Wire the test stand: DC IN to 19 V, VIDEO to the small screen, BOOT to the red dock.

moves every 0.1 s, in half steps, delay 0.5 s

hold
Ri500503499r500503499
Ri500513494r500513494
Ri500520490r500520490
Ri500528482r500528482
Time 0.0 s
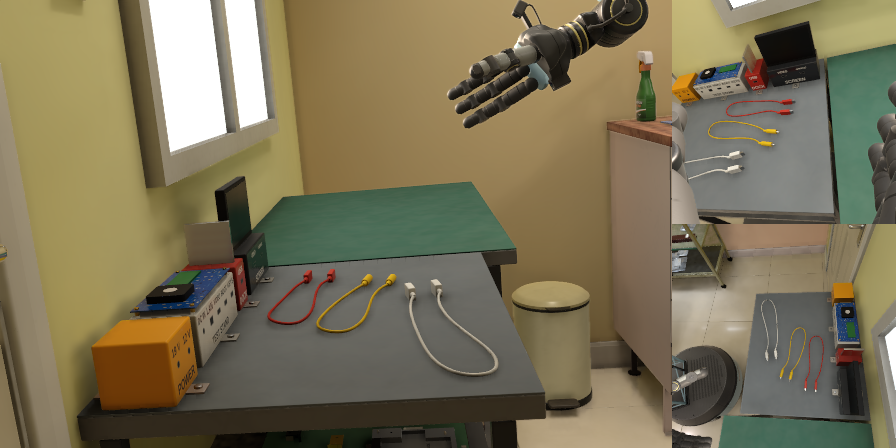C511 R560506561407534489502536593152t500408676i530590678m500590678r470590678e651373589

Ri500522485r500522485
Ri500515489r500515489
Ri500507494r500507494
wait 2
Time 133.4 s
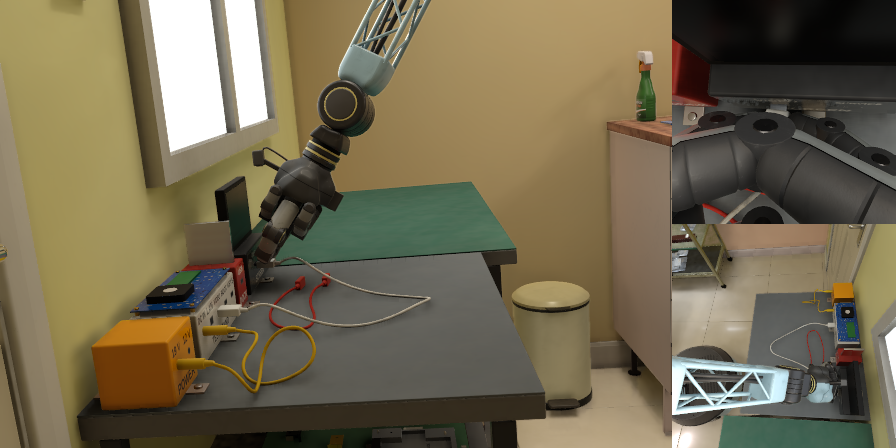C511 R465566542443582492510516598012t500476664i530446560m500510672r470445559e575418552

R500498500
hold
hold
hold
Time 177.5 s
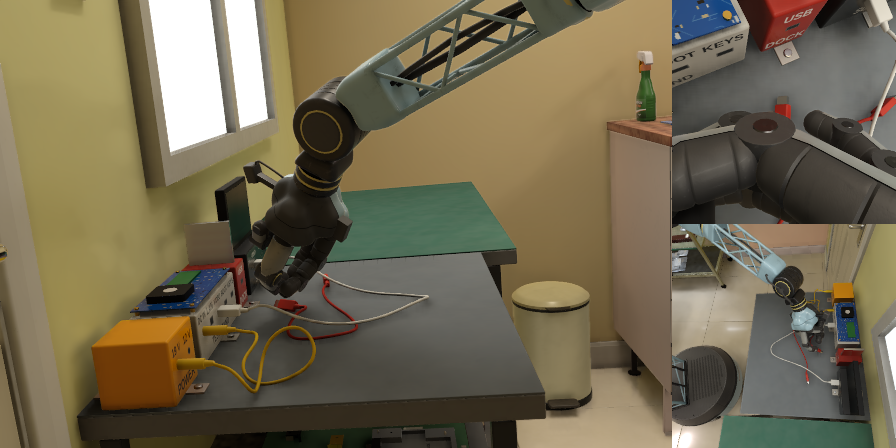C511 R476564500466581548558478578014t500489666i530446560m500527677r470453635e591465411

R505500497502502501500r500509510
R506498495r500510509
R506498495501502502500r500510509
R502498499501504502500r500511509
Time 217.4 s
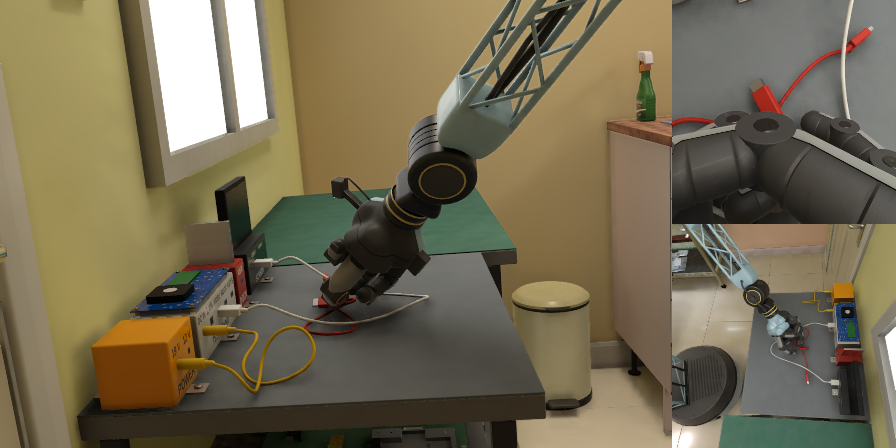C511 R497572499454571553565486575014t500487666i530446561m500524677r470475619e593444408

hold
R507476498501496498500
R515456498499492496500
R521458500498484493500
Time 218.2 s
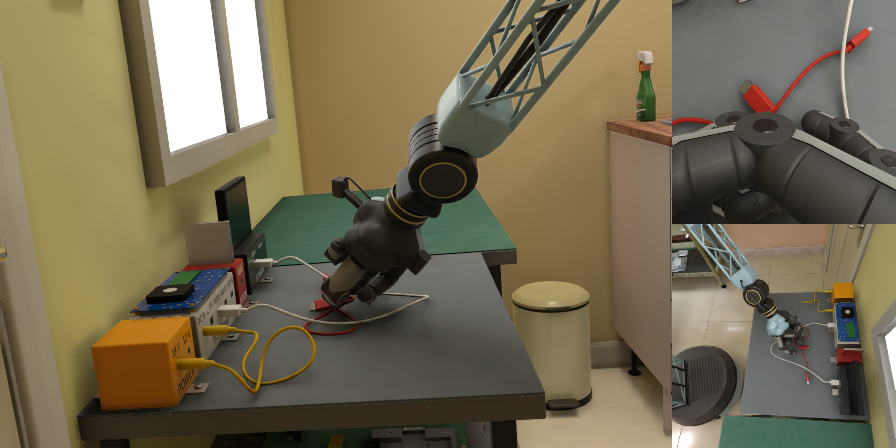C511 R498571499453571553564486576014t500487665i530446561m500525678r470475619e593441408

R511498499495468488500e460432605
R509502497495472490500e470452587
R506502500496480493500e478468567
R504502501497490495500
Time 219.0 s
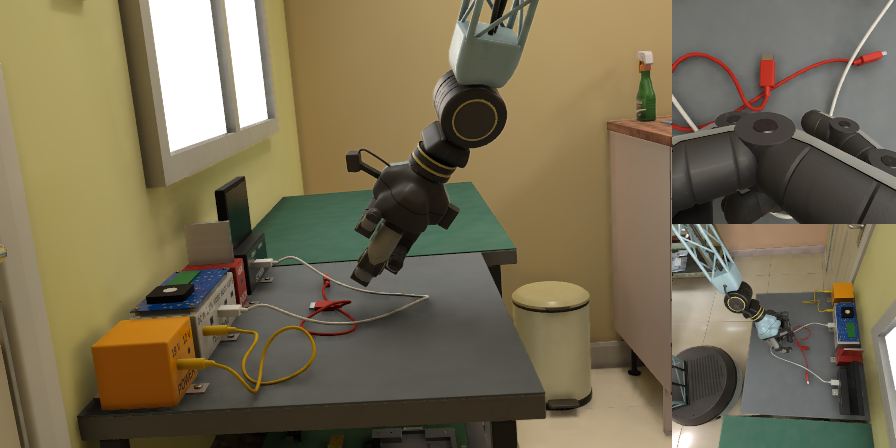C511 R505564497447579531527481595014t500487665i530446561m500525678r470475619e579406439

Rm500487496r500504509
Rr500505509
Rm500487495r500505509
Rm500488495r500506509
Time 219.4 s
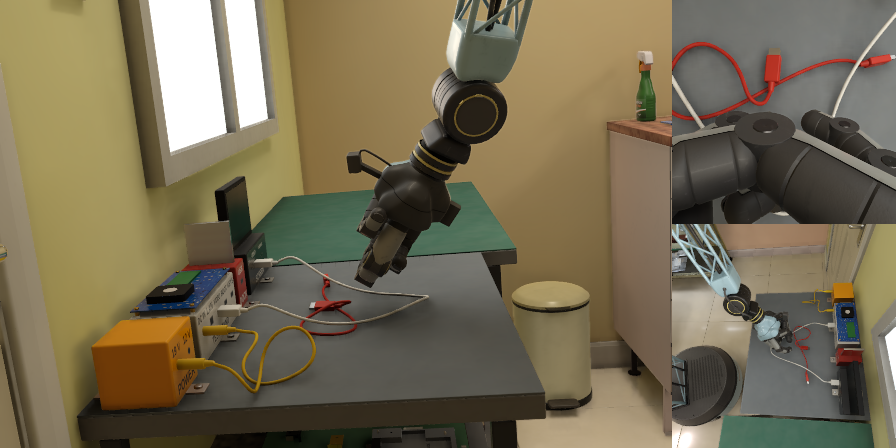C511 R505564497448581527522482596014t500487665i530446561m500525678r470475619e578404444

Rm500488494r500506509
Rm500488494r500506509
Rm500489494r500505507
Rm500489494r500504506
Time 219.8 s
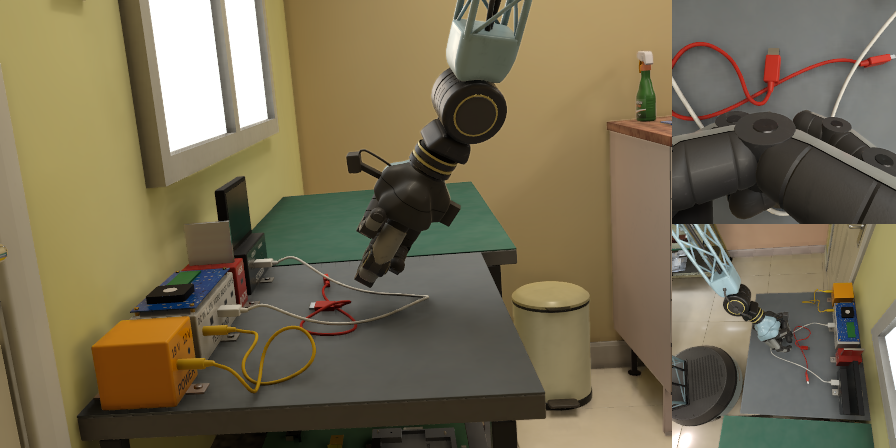C511 R505564497448581527522482596005t500487665i530446561m500515675r470477626e578404445

Rr500502505
Rr500501505
Rr500501504
R500498500r500501504
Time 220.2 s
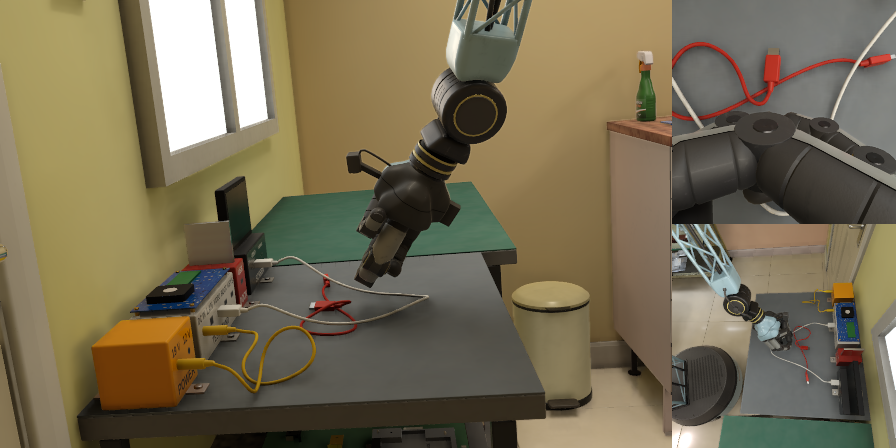C511 R505564497448581527522482596000t500487665i530446561m500505671r470484637e578404445

R499492502501494496500r500502504
R497486503505486491500r500502504
R496486505510478486500r500502504
R494492505513472483500r500501504
R494494505514470481500r500501504
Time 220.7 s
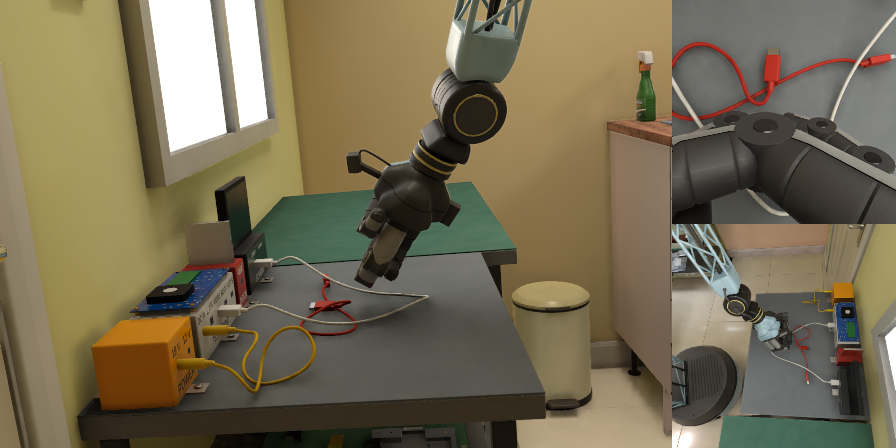C511 R505564497448581527522482596000t500485666i530446561m500504671r470487645e578404445

R494496505514468481500r500501504
R496496505511468483500r500502504
R494496505511468483500r500502504
R494496507511468483500r500502504
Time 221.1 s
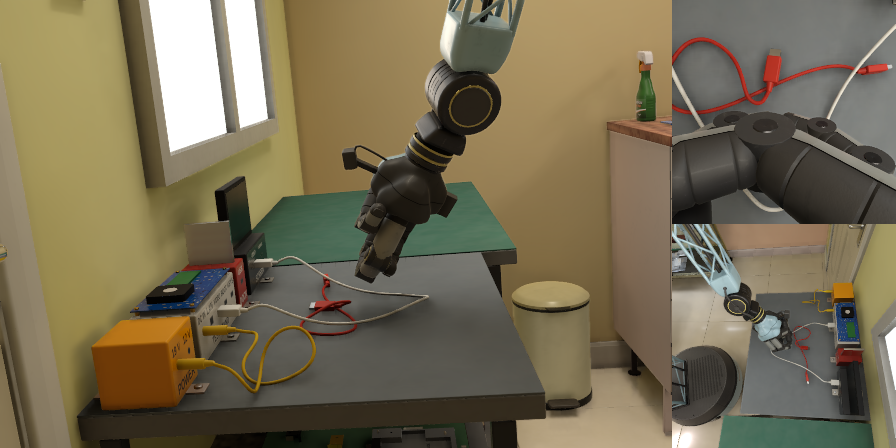C511 R505562498450583526512477597000t500485666i530446561m500504671r470490650e578402447

R494496505511466483500r500502504
R494496505511466483500r500502504
R494498505513468483500r500502504
R494498505511468484500r500502504
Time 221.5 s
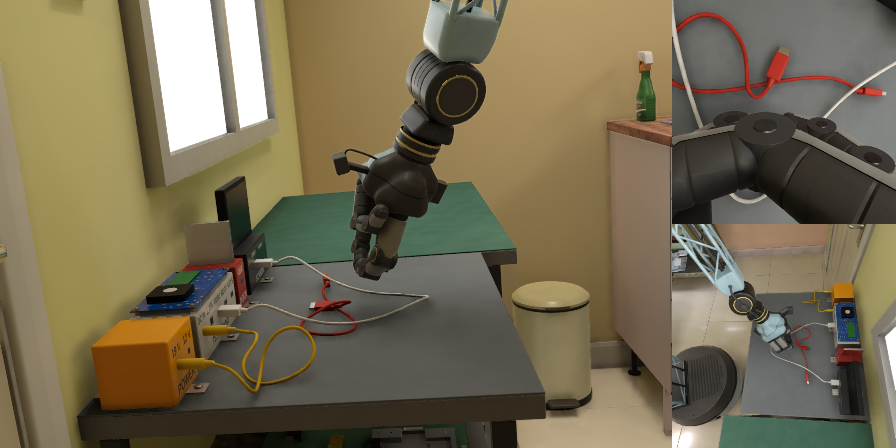C511 R504561498456587523486467593000t500485666i530446561m500504671r470491655e577399451

R495498503511466484500r500503504
R494496507511466484500r500503504
R494498505511466484500r500503504
R493498504509466484500r500503504
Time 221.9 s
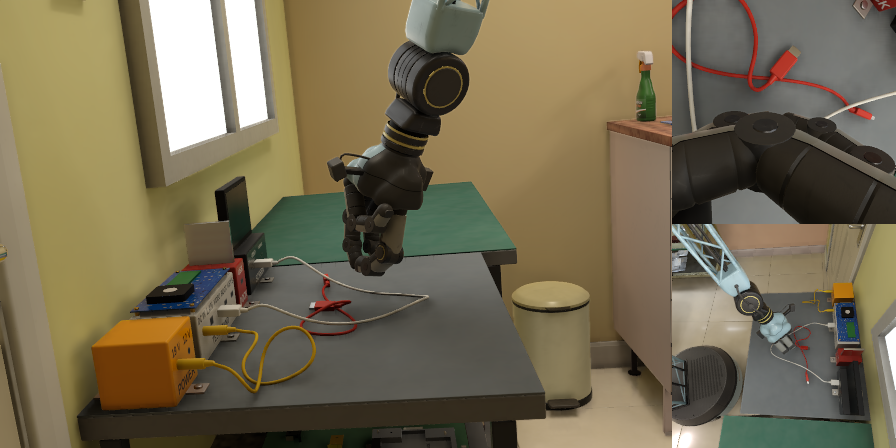C511 R503561499460589521462463585000t500485666i530446561m500504671r470493660e576396459

R494498505509466484500r500503504
R496498507508466486500r500503503
R494500505508466486500r500503503
R494500505508466486500r500503503e492498556
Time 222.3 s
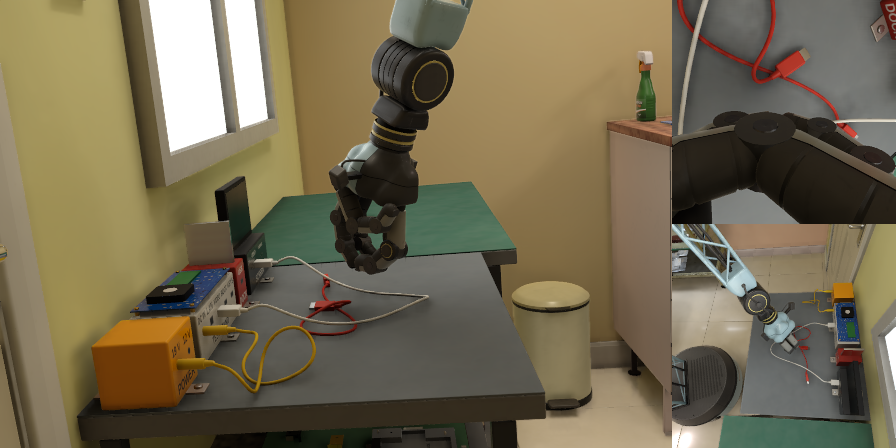C511 R502560501467592520436462566000t500485666i530446561m500504671r470497665e574395465

R494500505508464486500r500503503
R494498505508464486500r500503503
R495498503509466484500r500503502
R493498502508466486500
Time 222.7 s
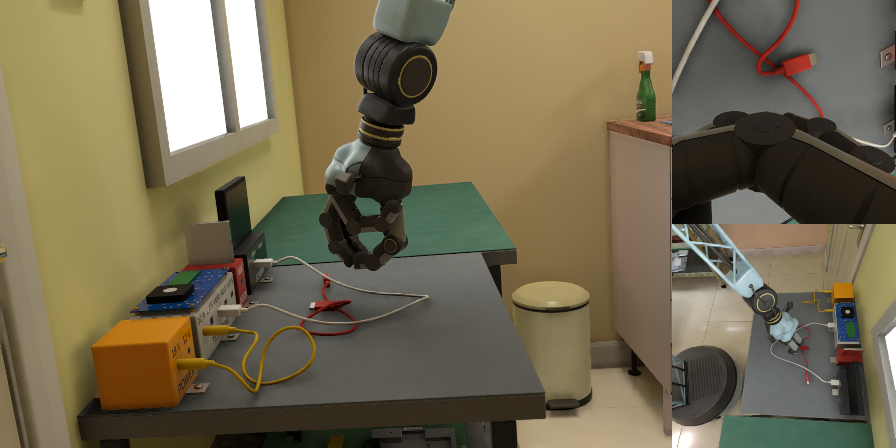C511 R501560501472594520419466548000t500485666i530446561m500504671r470500670e573394475

R494500505508466486500r500501501
R496500505508464486500
R495500503506464485500
R494500505506466485500
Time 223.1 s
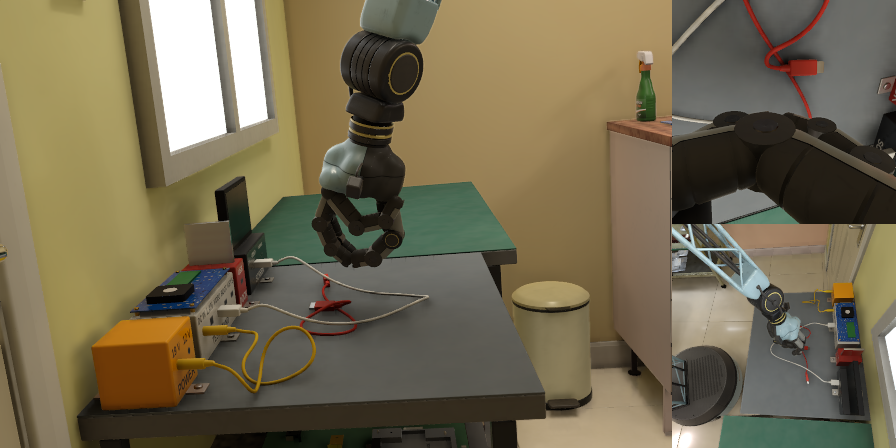C511 R499560503477595519406473519000t500485666i530446561m500504671r470504674e571393485

R493498504506466485500
R493498502506464485500
R494500505508464486500
R494502505508466486500e495516530
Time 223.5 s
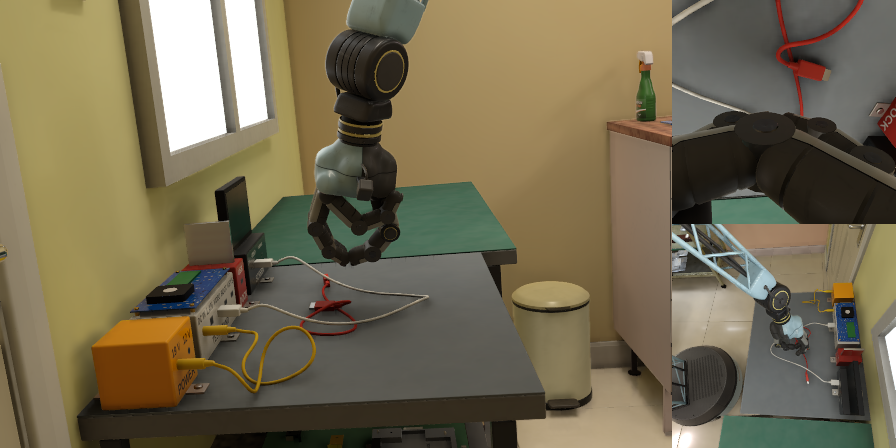C511 R498560503482596521402483492000t500485666i530446561m500504671r470506675e570395494

R495500503506466485500
R494498505506464485500
R495500503506464485500
R493502502506466485500
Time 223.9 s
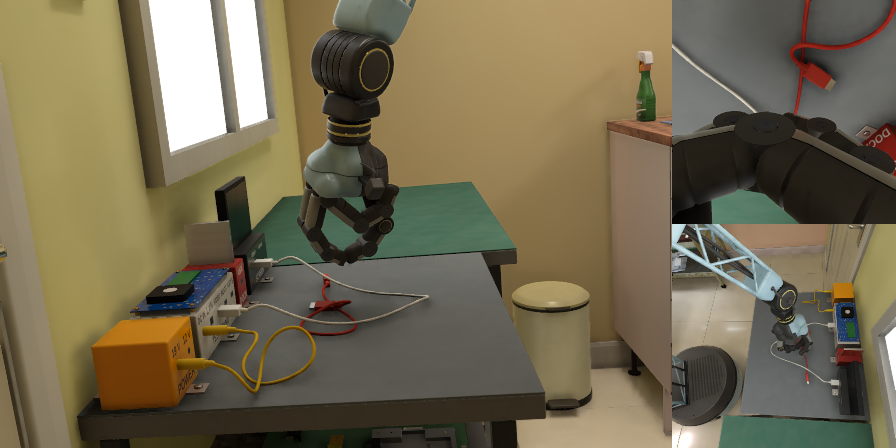C511 R497559504487597522406495466000t500485666i530446561m500504671r470506675e569397502

R494502505505466485500
R494500505505464485500
R495498503506464485500
R495500503507466483500
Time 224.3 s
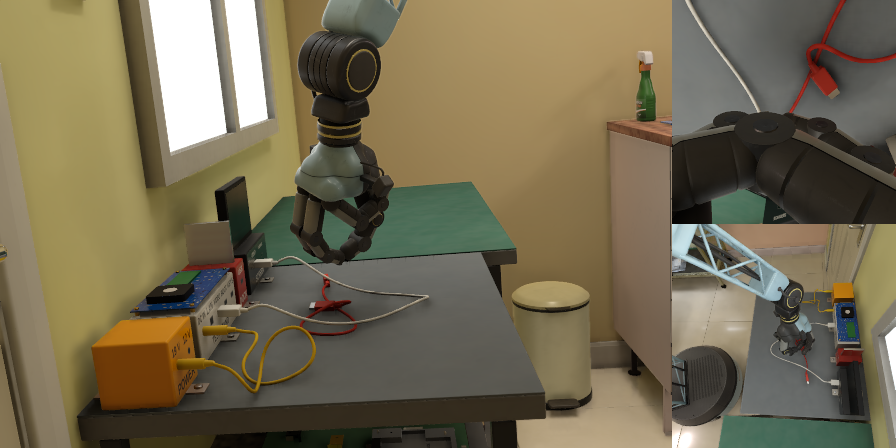C511 R496559505492597524418507443000t500485666i530446561m500504671r470506675e568401508

R493500504505466483500
R494502505505466483500
R494502505505466485500
R496502501505466483500
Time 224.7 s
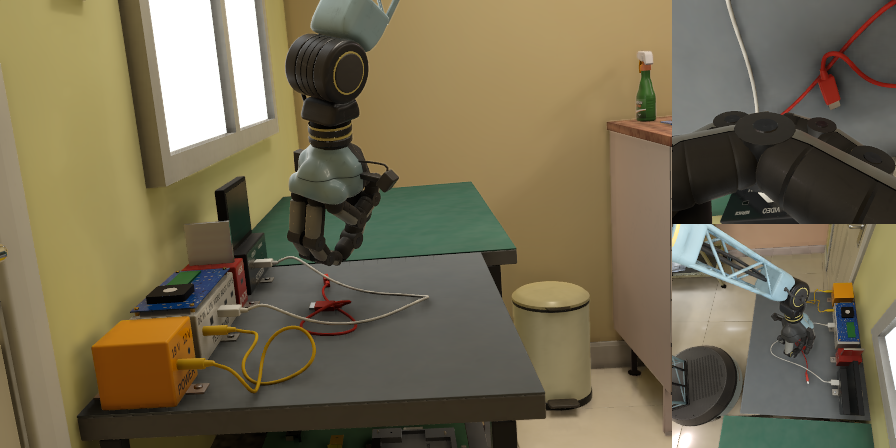C511 R495559506496596526438518424000t500485666i530446561m500504671r470506675e567404511

R494500505505466483500
R494500505505466483500e494522507
R493500502505466483500
R495502503505466483500
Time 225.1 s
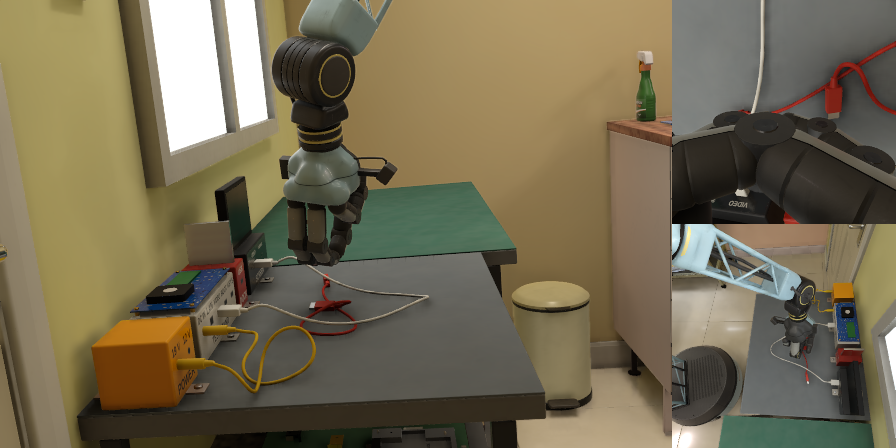C511 R494559507501595530462528412000t500485666i530446561m500503671r470506675e566408513

R495502503503466482500
R495502503504466480500
R494500505504466480500
R493500504504466480500
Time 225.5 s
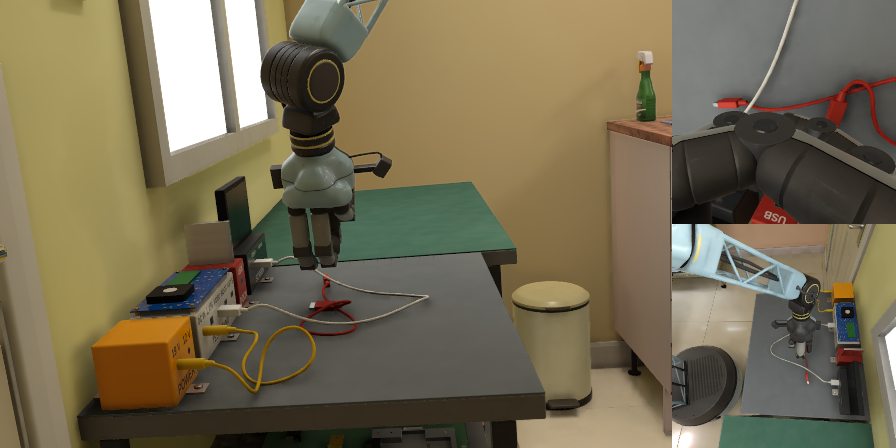C511 R493560508504594534490534407000t500485666i530446561m500503671r470506675e564413514

R494502505504466480500
R495504503504468480500
R493502502504468480500
R495502503504468480500e493524494
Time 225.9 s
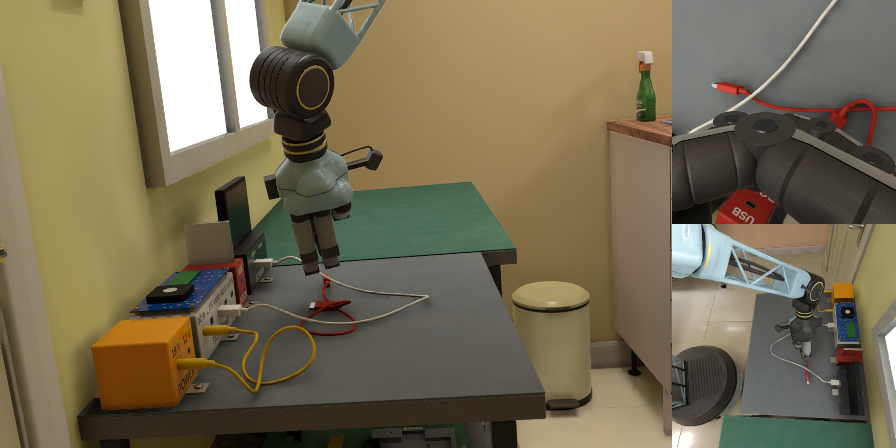C511 R492560509508592538518536409000t500485666i530446561m500503671r470506675e563417513

R495502503504468480500
R494502505504468478500
R493502504502468478500
R495504503502468478500
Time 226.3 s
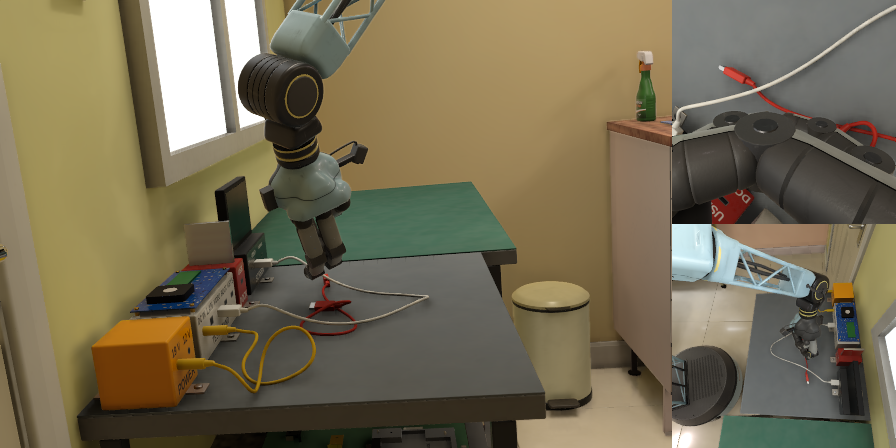C511 R490560510512590543546534418000t500485666i530446561m500503671r470506675e562422512

R494502505502468478500
R495504503503468476500
R495504503503470476500
R495504503503470476500
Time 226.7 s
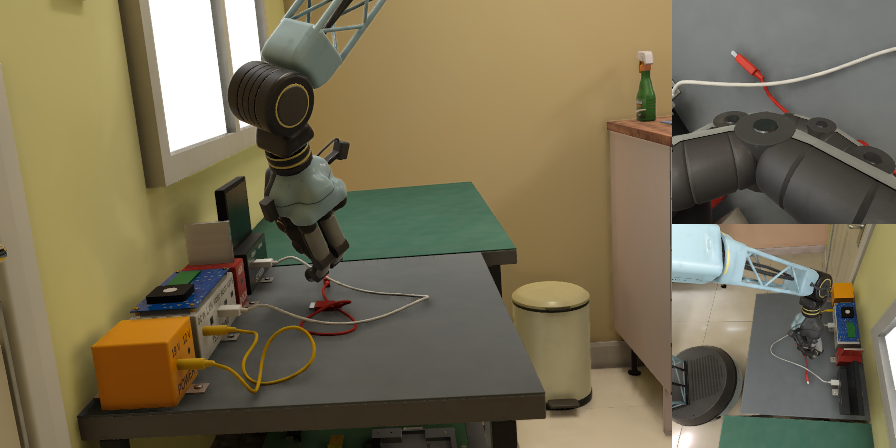C511 R489560510514586548569527432000t500485666i530446561m500503671r470506675e560427510

R494504505503470476500e497528491
R494506505503470476500
R493506504501472475500
R495506503501474475500
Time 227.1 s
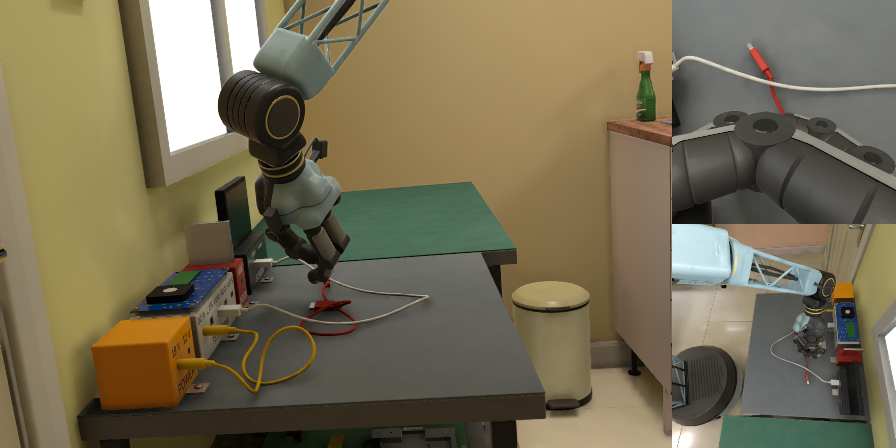C511 R488561511516584552584516449000t500485666i530446561m500503671r470506675e559432508

R496506501502476478500
R496508501503480482500
R498508501502486486500
R499504502
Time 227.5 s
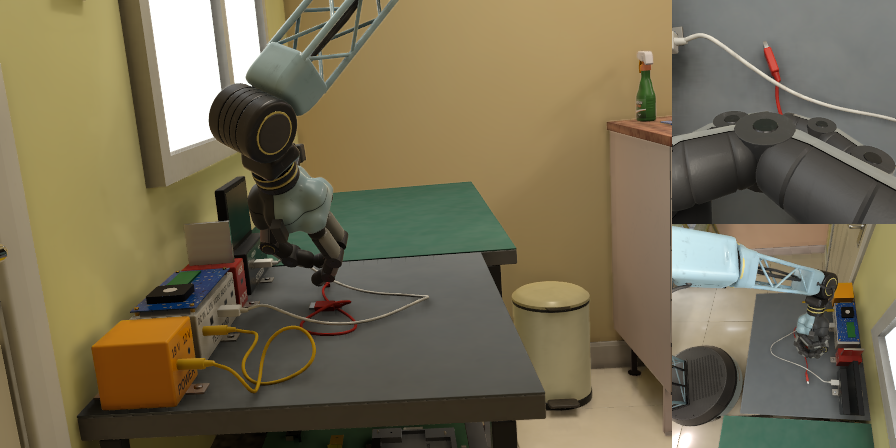C511 R487562512519579558595500469000t500485666i530446561m500503671r470506675e558438505

hold
R502500501500500500500
hold
hold
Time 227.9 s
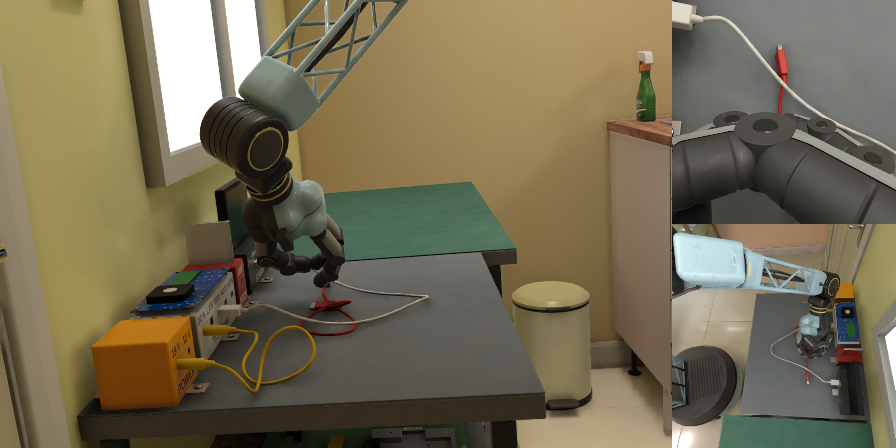C511 R486563513521575563598482489000t500485666i530446561m500503671r470506675e558444502

hold
hold
hold
hold
hold
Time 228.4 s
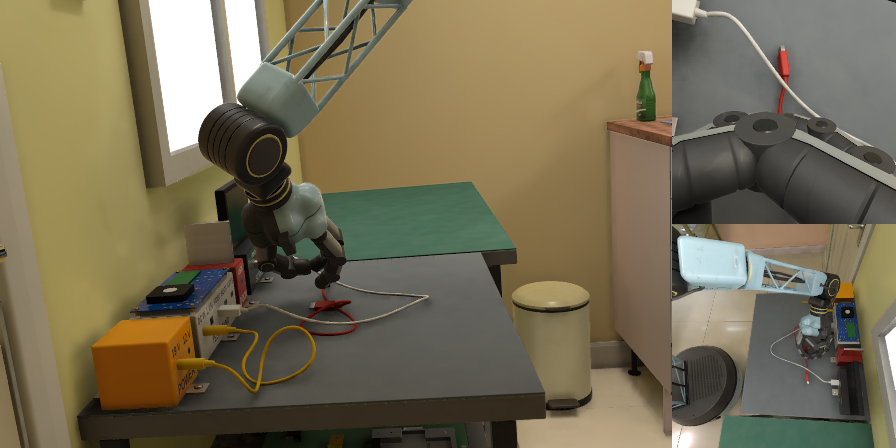C511 R485564513522574564597478491000t500485666i530446561m500503671r470506675e558445501

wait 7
Rt500508499m500512505r500507501
Rr500510503
Rm500513505r500513505
Rt500503500m500512503r500513504
Rm500511502r500514504
Rm500510502r500514503
Rm500510501r500514503
Rt500501500m500507501r500514502
Rr500514501
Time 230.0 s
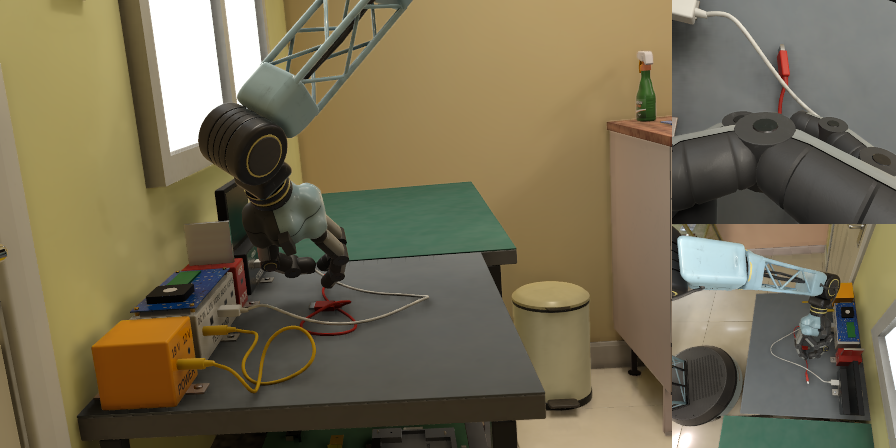C511 R485564513522574564597478491000t500492665i530446561m500516676r470517679e558445501

Rr500514501
Rr500515500
Rr500515500
Rr500515499
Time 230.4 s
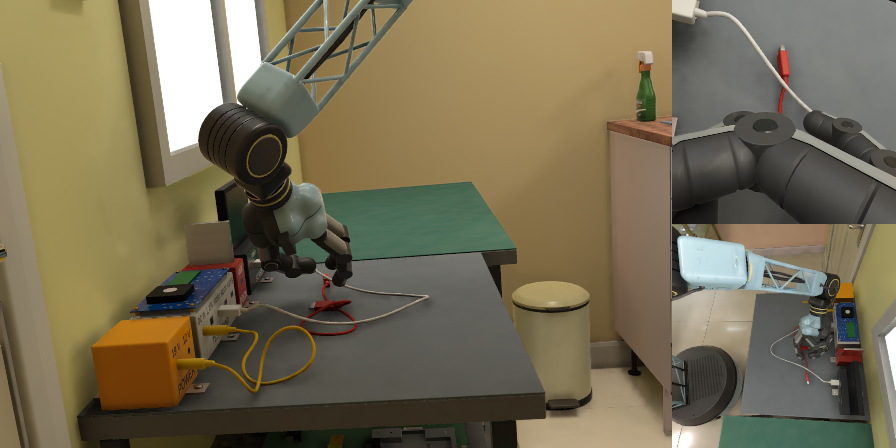C511 R485564513522574564597478491012t500492665i530446561m500528678r470533683e558445501

R497502503r500515499
R494504507r500515498
R492506506499502502500r500515497
R492504506r500515497
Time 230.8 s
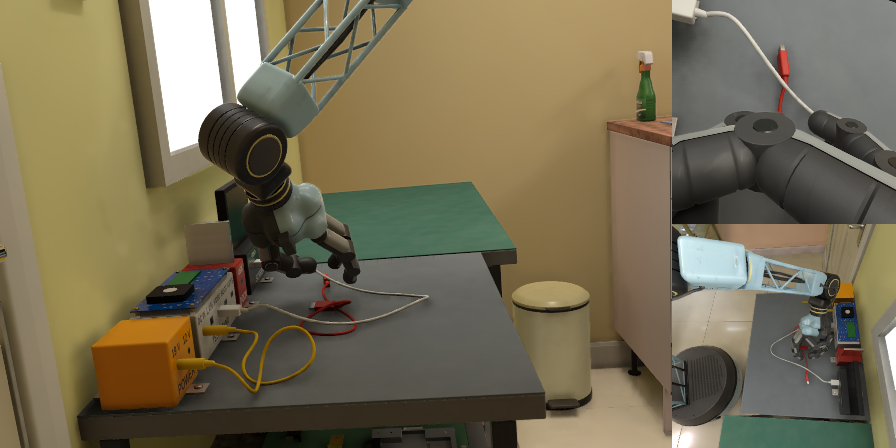C511 R485564513522574564597478491014t500493665i530446561m500530678r470550684e558445501

R493504508r500514496
R493504508r500514496
R493504508501502502500r500514495
R494504507r500514495
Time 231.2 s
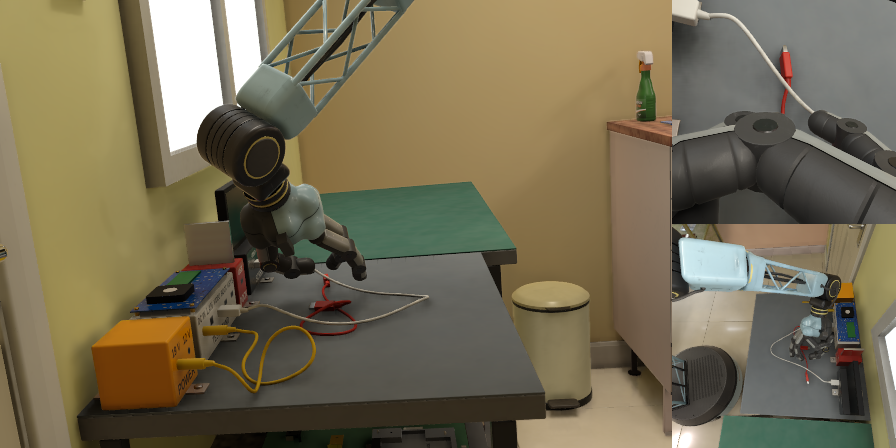C511 R485565514522574564597478491014t500493665i530446561m500530678r470568683e557446501

R494506507r500514494
R493506508r500514493
R493506508499500502500r500513493
R494506507499502502500t500498502r500511494
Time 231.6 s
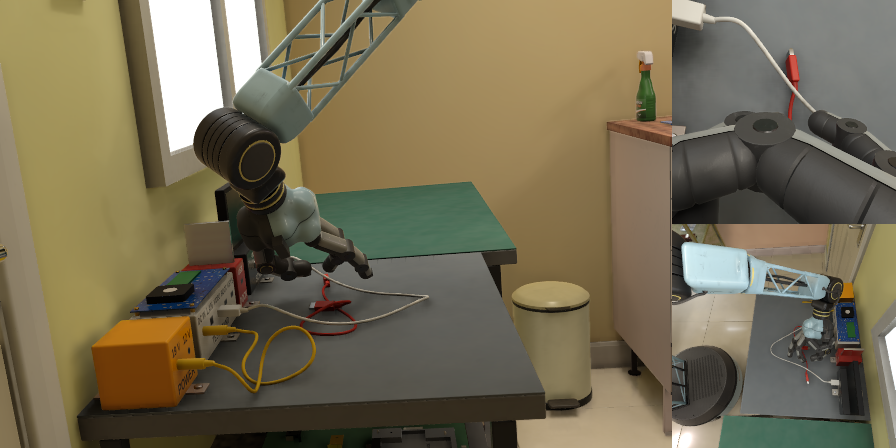C511 R483566515522574563597479490014t500493665i530446561m500530678r470585678e557448501

R494506507t500492507r500508495
R494508507t500493507r500506496
R494506507499500502500t500494506r500505497
R494506507t500496503
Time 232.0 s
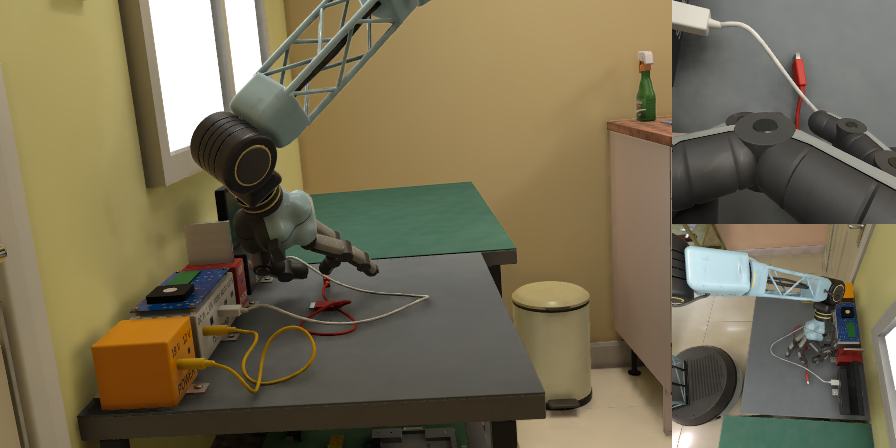C511 R482567517522574563597480489014t500493668i530446561m500530678r470602671e557450501

R494508507499502502500r500503499
R494510505t500498501r500503498
R497510503t500499501r500504498
R499508504r500505497
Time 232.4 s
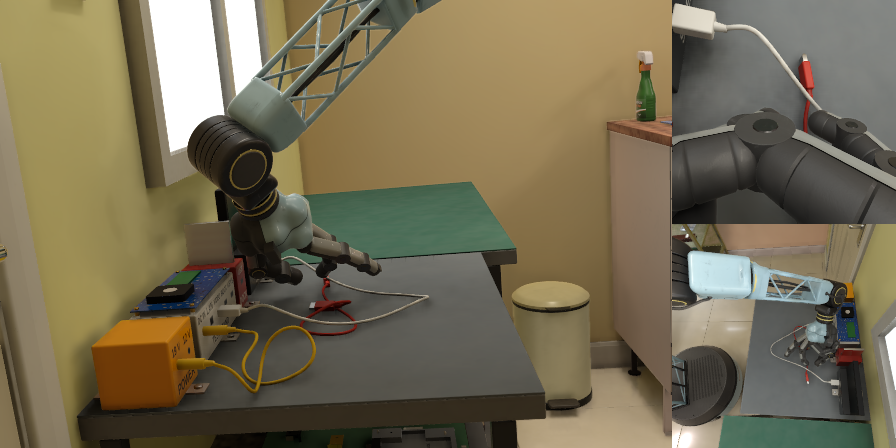C511 R480568519522575563597481488021t500486673i530446561m500530678r470612665e557453501

R505504510
R512502516r500501499
R515498519r500503497
R515498519r500504496e499482523
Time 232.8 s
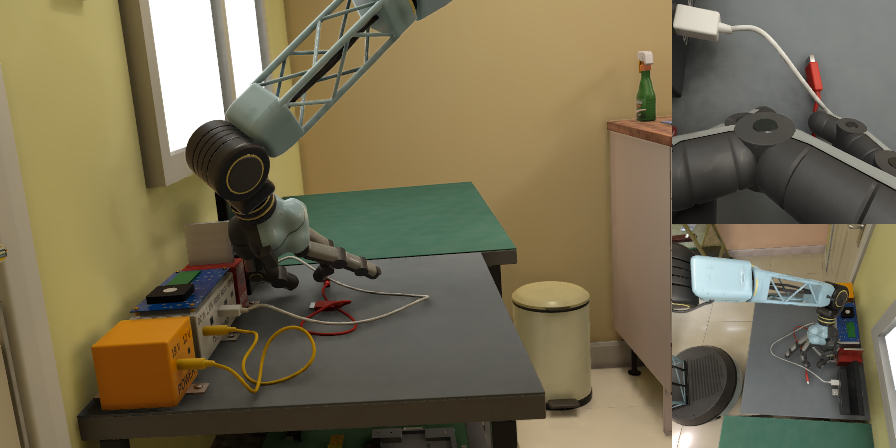C511 R479570520522575562598482487023t500484675i530446561m500530678r470617663e558456501

R517498520e502482530
R518500522r500505496
R518496524
R520498523
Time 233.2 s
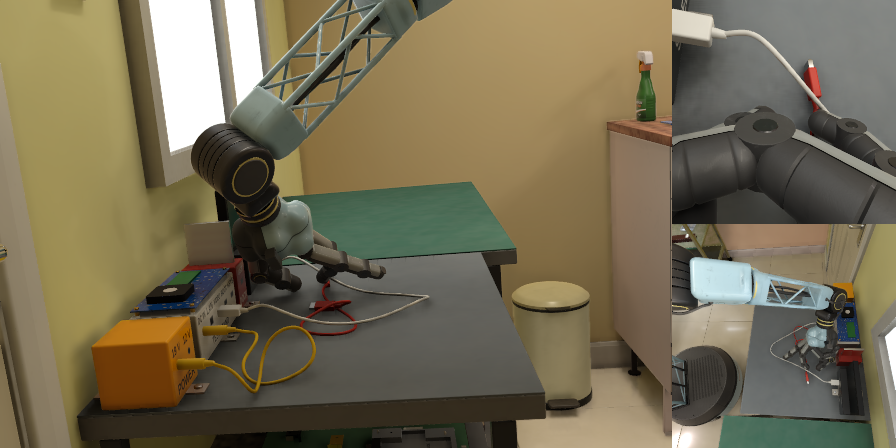C511 R481571522522575562598482488024t500483676i530446561m500530678r470620661e558455502

R520500523r500499500
R520498525r500498502
R522496525r500497502
R522498523
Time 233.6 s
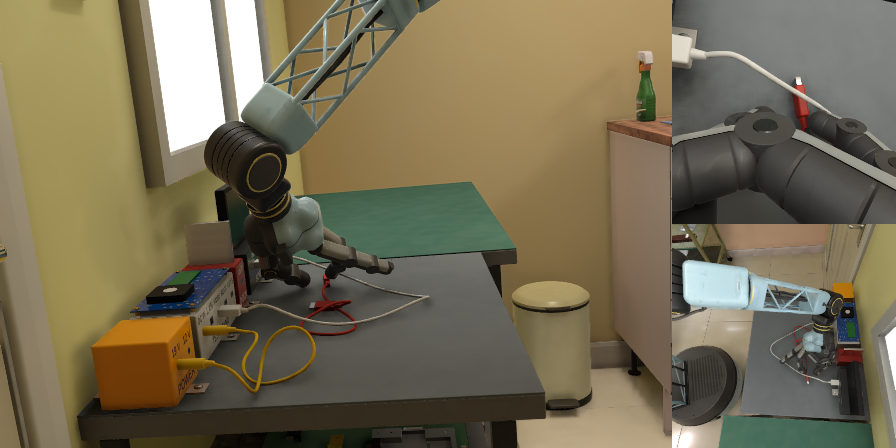C511 R484571527522575562598482488024t500483676i530446561m500530678r470622660e558451508

R521498521
R516498517
R503496503501500498500
R489496486502500494500
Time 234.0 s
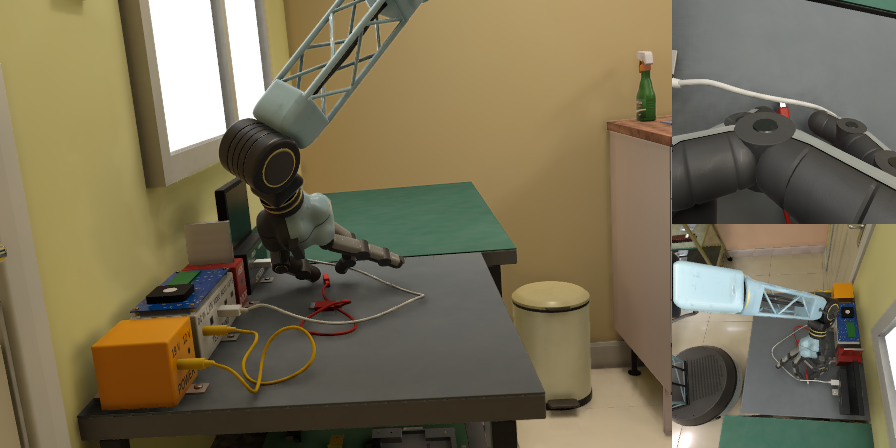C511 R488571531522575563598482488024t500483676i530446561m500530678r470622659e559446512

R481496473501500490500
R480496469501502490500
R479494473502500492500
R484496476502500494500
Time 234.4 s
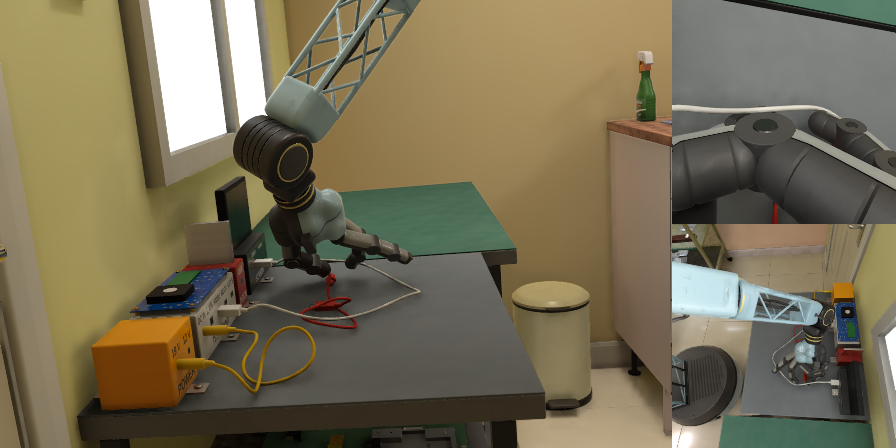C511 R492570536522575562598482488024t500483676i530446561m500530678r470620660e559442516

R489498486501500496500
R497500495
hold
hold
